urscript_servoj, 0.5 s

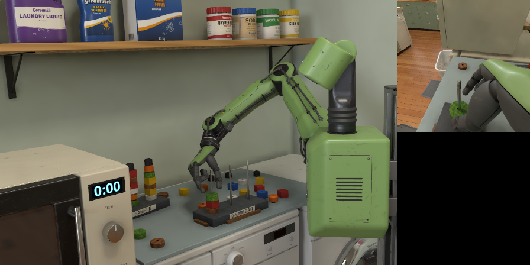R joints -23 128 111 45 125, 409 -221 117, -36 38 -85, 72 69 0, 28, tips 15 17 124, 15 76 125, 7 43 65, -10 41 58. Torso joints 551. Base. Camera 175 1058 508, 20 -97 -17, -98 -19 -5
servoj([-0.4028, 2.2359, 1.9433, 0.7906, 2.1872])
rq_move(181)
set_thumb([0.015, 0.017, 0.124])
set_index([0.015, 0.076, 0.125])
set_middle([0.007, 0.043, 0.065])
set_ring([-0.010, 0.041, 0.058])
set_torso([0.551])
set_base([0.000, 0.000, 0.0000])

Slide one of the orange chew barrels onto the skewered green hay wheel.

servoj([-0.4717, 2.1646, 1.7734, 0.8756, 2.1778])
rq_move(175)
set_thumb([0.015, 0.015, 0.124])
set_index([0.015, 0.078, 0.125])
set_middle([0.006, 0.044, 0.073])
set_ring([-0.010, 0.040, 0.065])
set_base([0.000, 0.000, -0.0004])
